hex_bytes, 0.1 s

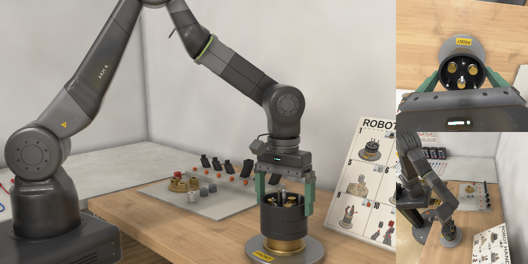R 174 350 923, 0 100 0, -74 0 67, 110. Base. Camera 466, -1 19 98, 100 4 0

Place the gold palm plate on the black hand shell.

8027FD7C2800800800000800800800
